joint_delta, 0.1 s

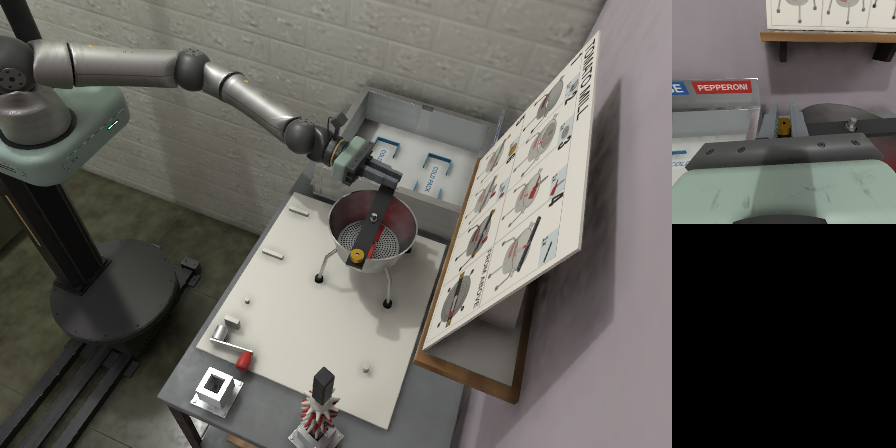R joints -52 104 -96 77 -3 -19 -77, 860 138 194, 99 -10 -6, -9 -99 10, 15. Torso joints 582. Base. Camera 965 -590 918, -18 60 -78, 93 37 7

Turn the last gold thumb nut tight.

R546494495425487524492501 B500500500
